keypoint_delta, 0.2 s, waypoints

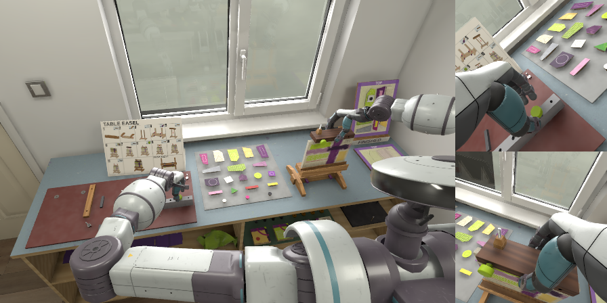R 518 789 1028, -34 94 -8, -23 0 97, 54, tips 22 15 153, 30 88 155, 6 89 154. L -213 1012 832, 0 100 0, -8 0 -100, 38, tips 22 -29 153, 34 -87 155, 9 -88 154. Base. Camera 1112, 1 67 75, 100 -2 0

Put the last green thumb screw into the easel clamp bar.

R500500500496500515503500485t502535494i500480495m500487496 L500514501499499500500499500t500500500i500501500 B500500500
